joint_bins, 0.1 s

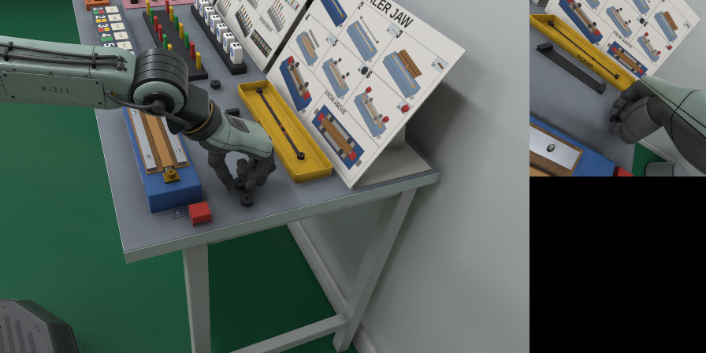R joints 24 18 66 12 -48 -20, 658 -200 825, 0 0 -100, 99 -16 0, 12, tips 20 41 147, 31 73 149, 8 73 149, -13 49 72. Torso joints 789. Base. Camera 375 -690 1361, 42 60 -68, 86 -51 7

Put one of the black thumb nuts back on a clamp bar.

128 126 141 128 117 128 0 128 126 129 128 128 128 128 129 128 128 128 127 128 128 128 128
